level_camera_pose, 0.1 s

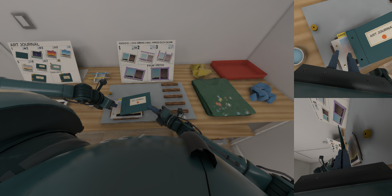R 20 450 311, -70 14 70, 22 98 2, 2. L -200 466 344, 24 89 40, 85 0 -52, 27. Base. Head 22 50. Camera 536, 0 77 64, 100 0 0
R505612328430514570522598502002 L450617336524589540585500448027 B500500500 E500500

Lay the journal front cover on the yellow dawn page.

R502613327430514570522598502000 L451611335524589539585500448062
